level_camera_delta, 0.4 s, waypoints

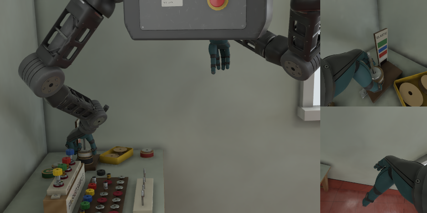R 201 224 1631, 0 100 0, 33 0 94, 96, tips 15 -12 123, 21 106 124, 4 106 125, -13 107 122. L -304 528 1643, 14 92 36, 94 -1 -35, 64, tips 15 -7 124, 24 -86 125, 6 -86 125, -10 -40 65. Base. Camera 591, -1 21 98, 100 3 0

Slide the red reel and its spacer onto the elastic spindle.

R500501500 L500465500500500500502t500501500i500499500m500499500r500500500 B500500500
